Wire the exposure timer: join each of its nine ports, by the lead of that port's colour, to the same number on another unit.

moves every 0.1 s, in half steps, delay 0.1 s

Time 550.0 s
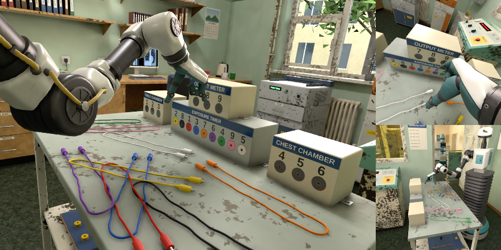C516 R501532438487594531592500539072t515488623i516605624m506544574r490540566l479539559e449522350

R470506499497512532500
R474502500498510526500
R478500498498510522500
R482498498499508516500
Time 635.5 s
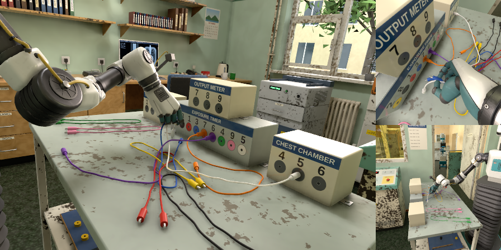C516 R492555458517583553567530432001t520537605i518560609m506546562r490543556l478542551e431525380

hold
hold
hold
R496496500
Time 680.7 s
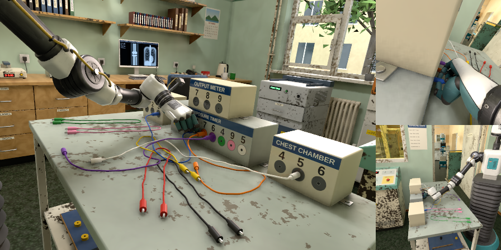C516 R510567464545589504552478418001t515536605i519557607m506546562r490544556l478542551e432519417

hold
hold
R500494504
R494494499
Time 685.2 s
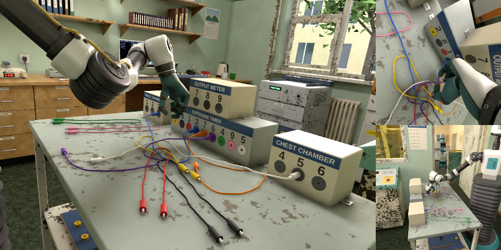C516 R489551454495585447562544565011t517529607i518565607m506543574r490540566l479539560e455515388

R496492496498440526500
R501492490500442528500
R503496484499446530500
R506498478499446530500
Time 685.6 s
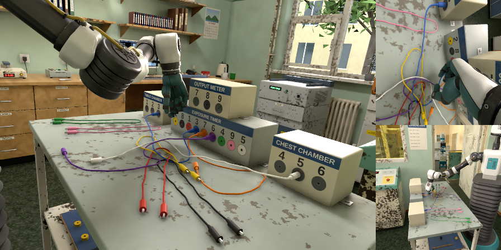C516 R489550453502583445526553581011t517529607i518565607m506543574r490540566l479539560e461508384

R506500472497448530500
R511502465495446530500
R514504451491446529500
R518508435490446527500
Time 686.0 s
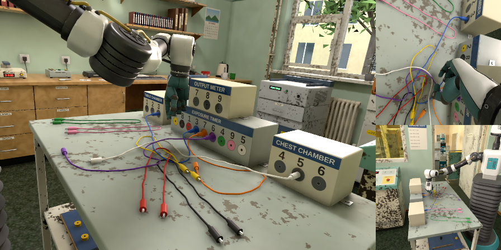C516 R491550449505583445483555582011t517529607i518565607m506543574r490540566l479539560e466501382

R523512416484454525500
R529514396472466518500
R532512380463482509500
R535510376456496496500
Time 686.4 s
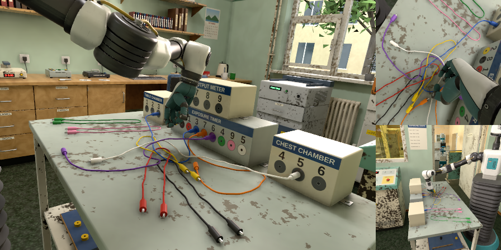C516 R496553432511578438446557562011t517529607i518565607m506543574r490540566l479539560e469497379

R532508382455508490500
R527506396459512486500
R521504414467512487500
R516502435477508488500
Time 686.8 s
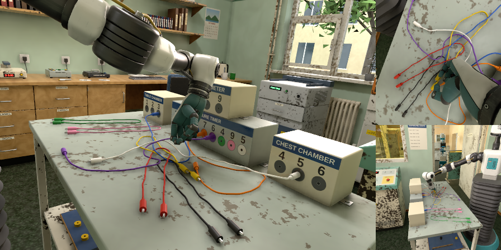C516 R503555408512556418449574543011t517529607i518565607m506543574r490540566l479539560e470495373

R510500459485506493500
hold
R496496496
hold
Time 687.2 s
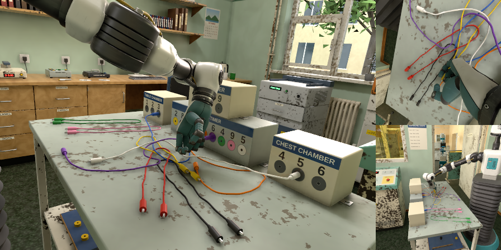C516 R506555398510545411455582536011t517529607i518565607m506543574r490540566l479539560e470494371

hold
hold
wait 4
B498499502
B492497509
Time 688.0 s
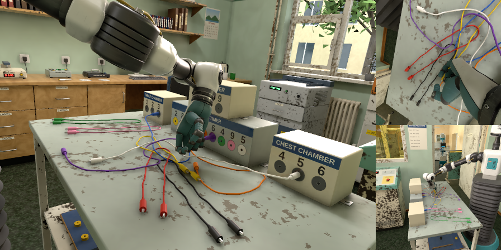C516 R506555399511545411455582536011t517529607i518565607m506543574r490540566l479539560e470494371

B482494519
B473491530
B465488538
B458486545
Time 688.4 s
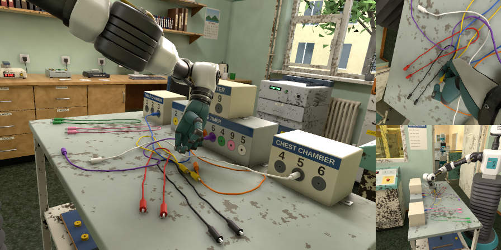C516 R506555401516545412453582533011t517529607i518565607m506543574r490540566l479539560e472494370

B453484551
B450482555
B449481557
B450481555
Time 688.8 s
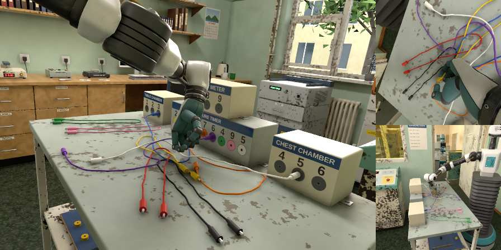C516 R506555403529545416448582526011t517529607i518565607m506543574r490540566l479539560e477494369

B452482553
B457484547
B463487540
B470490533
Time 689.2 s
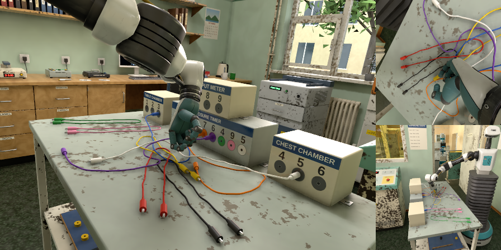C516 R506555406541545421445581518011t517529607i518565607m506543574r490540566l479539560e482494368

B479493524
B489496512
hold
hold
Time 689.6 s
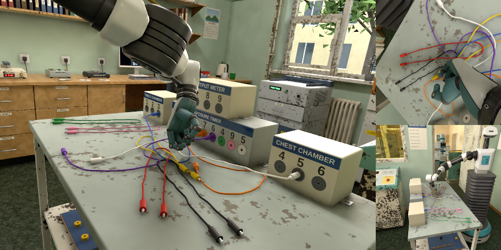C516 R506555407545545423444582515011t517529607i518565607m506543574r490540566l479539560e484494368

hold
hold
hold
R486498501505490508500
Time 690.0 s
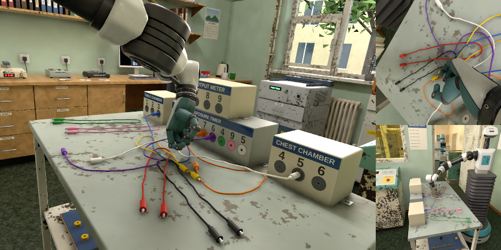C516 R505555408545545423444582515011t517529607i518565607m506543574r490540566l479539560e485494368

R469500509508480519500
R456502516512470529500
R450506522515464537500
R448506526516458546500
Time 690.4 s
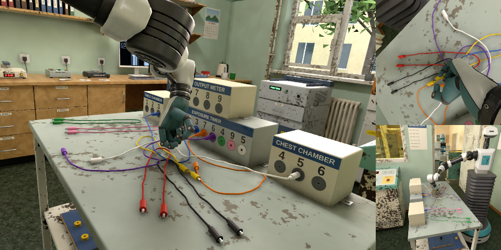C516 R500557410549556433431572510011t517529607i518565607m506543574r490540566l479539560e486492367

R443508527514456549500
R444508525512454549500
R444510521510450547500
R451510506507444537500
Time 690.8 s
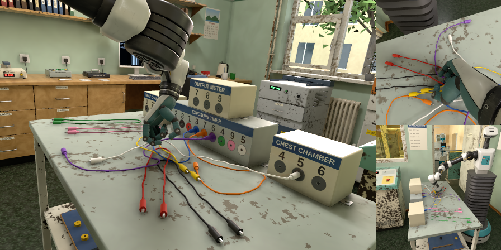C516 R489560417544577454411545490011t517529607i518565607m506543574r490540566l479539560e486492367

R459512486504438524500
R477516464499434516500
R498520450493436513500
R535522443490450525500
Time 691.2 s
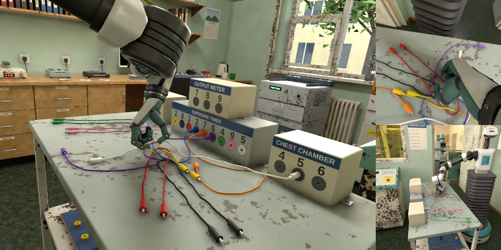C516 R483564414546585475417530453011t517529607i518565607m506543574r490540566l479539560e485495366

R569518448487466539500
R590502461490486541500
R590490476495500534500
R573482486500508522500
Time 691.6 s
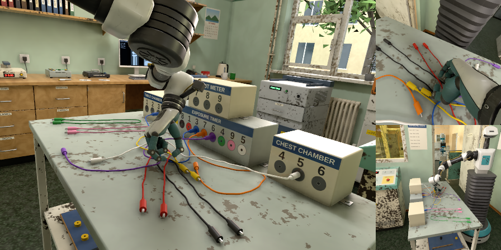C516 R496567405529593477424507435011t517529607i518565607m506543574r490540566l479539560e488490364

R551486488501508516500
R525490492
R508494495500500502500
R498494498
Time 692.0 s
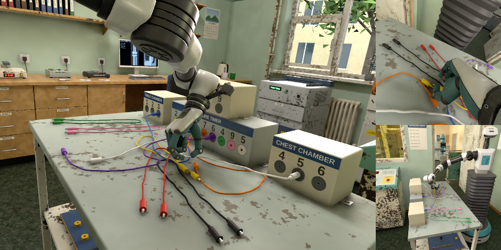C516 R505565404519595476421500439011t517529607i518565607m506543574r490540566l479539560e488488366

hold
hold
hold
R505500486504494502500
R516506475506488504500
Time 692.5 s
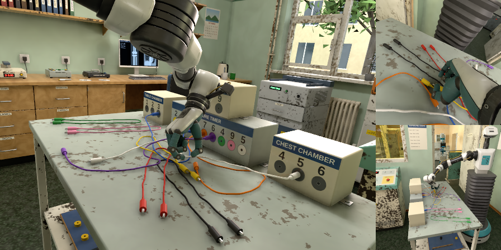C516 R505565404519595476421500438011t517529607i518565607m506543574r490540566l479539560e488489366

R525508464509484507500
R527510462509482507500
R529510462509482509500
R527512462509482509500
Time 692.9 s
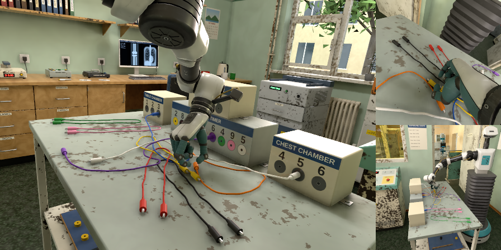C516 R509567399517597481427500432011t517529607i518565607m506543574r490540566l479539560e491481364

R527514462509482509500
R525516466507484509500
R516518473505488506500
R507520485
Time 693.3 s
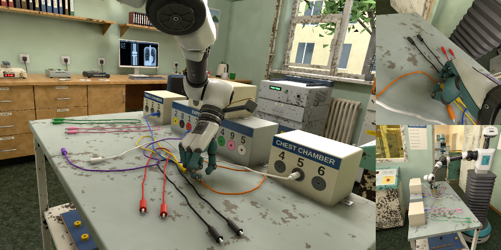C516 R515571393513599489436500423011t517529607i518565607m506543574r490540566l479539560e492476363

R501516492
R496510498500498500500
R502502504500494498500
R509496513502488498500
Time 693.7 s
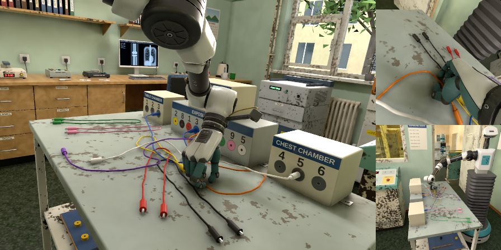C516 R517576390511599492439500421011t517529607i518565607m506543574r490540566l479539560e492482360

R516494519504482498500
R522494524504478496500
R524496526504478496500
R522494526504478496500
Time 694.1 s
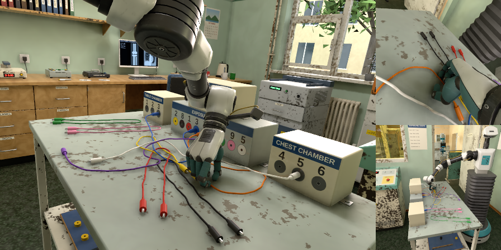C516 R521576394513599495448502414011t517529607i518565607m506543574r490540566l479539560e490488361

R518494524502480496500
R515492517502484496500
R505482508
R494468499
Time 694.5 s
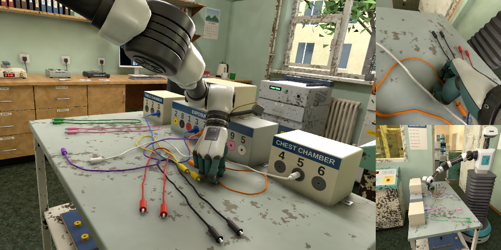C516 R525576399515599498459505409011t517529607i518565608m506543574r490540566l479539560e486494363

R476460500498510496500
R462462503495522494500
R453468508493532493500
R453476510491534493500
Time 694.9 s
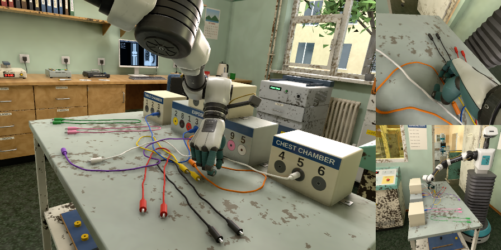C516 R522570400517598497455505411011t517529607i518565608m506543574r490540566l479539560e490485363

R453482512491534493500
R453486512490532495500
R451486512490532495500
R453486512490532495500
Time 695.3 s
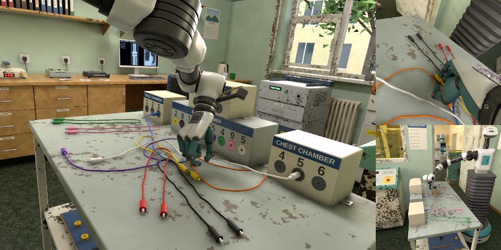C516 R514567403520597486436502423011t517529607i518565608m506543574r490540566l479539560e489487365

R459488509492528495500
R469490507494522497500
R482492502496514498500
hold
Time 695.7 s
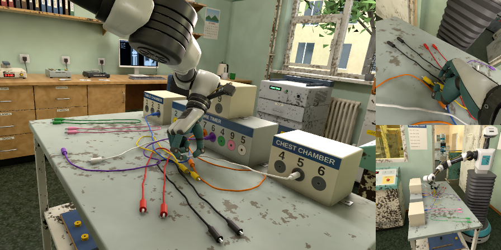C516 R507566404520595478424500435011t517529607i518565608m506543574r490540566l479539560e487490366

hold
hold
R495504490501502506500
R493512483503504512500
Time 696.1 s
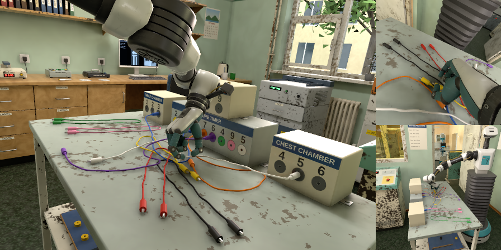C516 R505565405519595476421500439011t517529607i518565608m506543574r490540566l479539560e487490366

R492524477502506518500
R492530479502506518500
R493530485
R497520494502502504500
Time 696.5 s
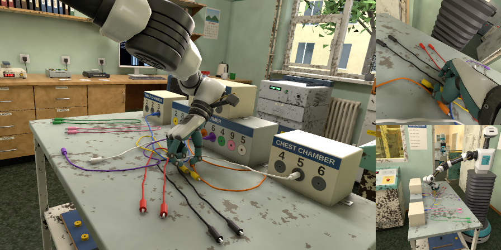C516 R504570401508597477419492442011t517529607i518565608m506543574r490540566l479539560e486493366

R496510498
hold
hold
hold
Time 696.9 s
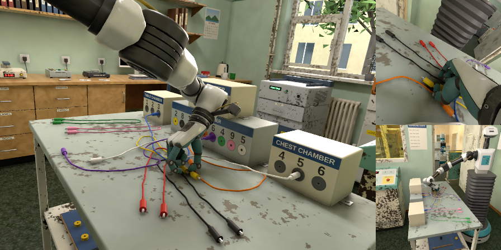C516 R504574401505597477419491442010t517529607i518565608m506543574r490540566l479539560e484497367

hold
hold
hold
R501494490
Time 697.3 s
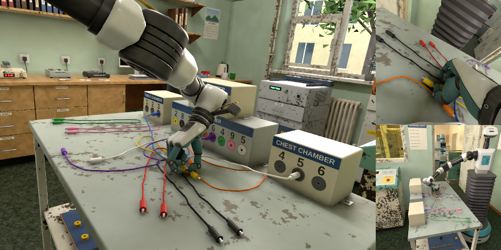C516 R504574401506597477419491442010t517529607i518565608m506543574r490540566l479539560e484497367

R504494482t500500499
R508494475
R509496471
R511496469
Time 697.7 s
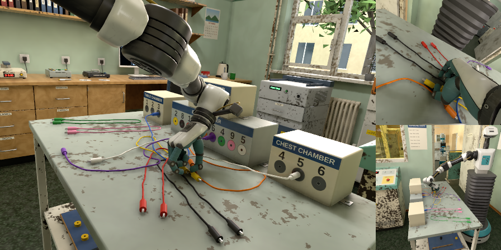C516 R505574399506597477419491442010t517529606i518565608m506543574r490540566l479539560e485494365

R513496469
R513496469t501500501
R511496469
R511496469
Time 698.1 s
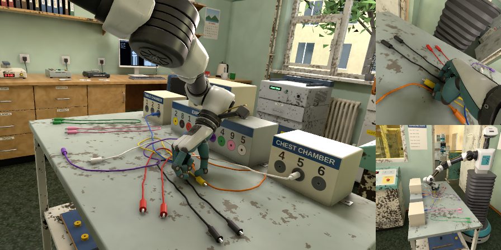C516 R508574393506597477419491442010t517529605i518565608m506543574r490540566l479539560e489490362

R511496469
R511494469t500499501
R511494469
R513494469
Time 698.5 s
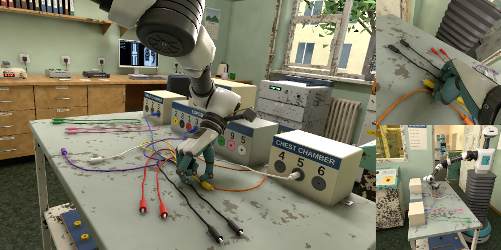C516 R511574387506597477419491442010t518529606i518565608m506543574r490540566l479539560e491484361

R511496469t500499501
R510496473
R506494478
R501482490
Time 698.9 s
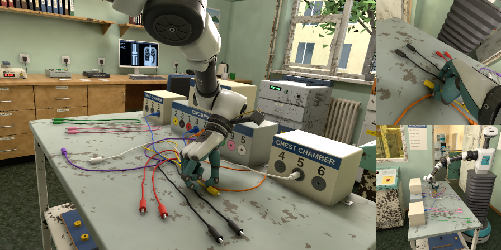C516 R514574382506597477419491442010t517529606i518565608m506543574r490540566l479539560e492480360

R498470500498500496500
R495462516499496490500
R492460527497492484500
R491462531497490484500t500501499
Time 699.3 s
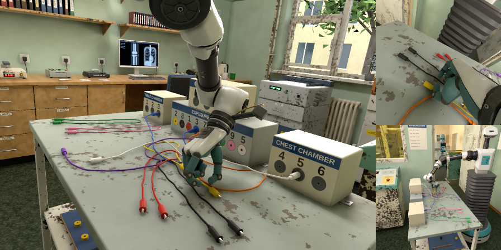C516 R515570382509597477419493442011t517528607i518565608m506543574r490540566l479539560e493472364

R492470525497492486500e474448570
R493482511499494492500e477466554
hold
R494492496
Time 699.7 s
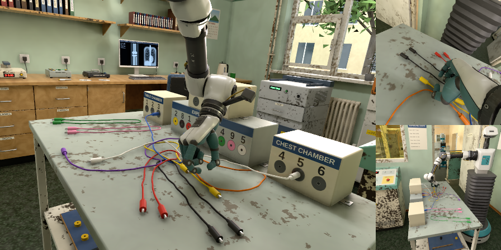C516 R514566388520595476422500437010t517529606i518565608m506543574r490540566l479539560e488461377

hold
hold
hold
R505494488500508500500e520526454
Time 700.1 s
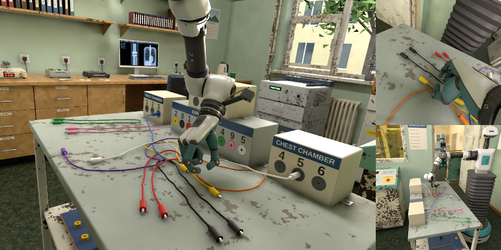C516 R514566388519595476423500437010t517529606i518565608m506543574r490540566l479539560e488461378

R510502483500514500500e530550426
R512514475500518500500e527566424
R517520471500520498500e513572439
R519526469500522498500
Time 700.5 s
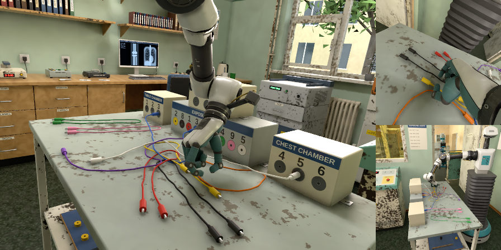C516 R517567385517595475418500443010t517529606i518565608m506543574r490540566l479539560e492468368

R514528477500516500500
R505526484500508500500
R499518492
R498508496
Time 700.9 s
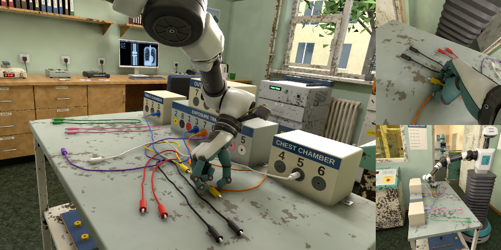C516 R520574381514595473412500453010t517529606i518565608m506543574r490540566l479539560e492482360

R496502498
hold
hold
hold
